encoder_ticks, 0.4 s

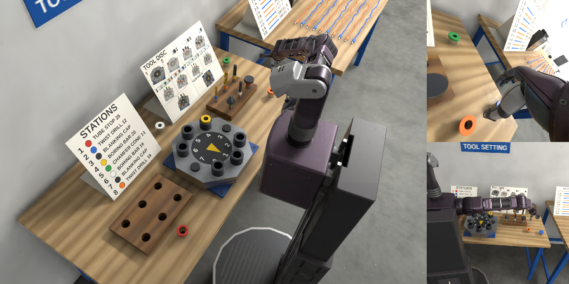R joints 31 95 -74 67 69 -30 72, 278 -707 923, 0 0 -100, 32 -95 0, 61, tips 12 3 104, 20 76 105, 5 76 105, -8 34 55, -18 33 49. Torso joints 735. Base. Camera 39 586 1997, 23 -57 -79, -92 -39 1
2398,3128,1203,2811,2835,1710,2863,61,12,3,104,20,76,105,5,76,105,-8,34,55,-18,33,49,735,0,0,2048

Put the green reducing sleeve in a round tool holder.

2399,3129,1204,2813,2832,1708,2865,61,12,3,104,20,76,105,5,76,105,-8,34,56,-18,33,49,735,11,-95,2141
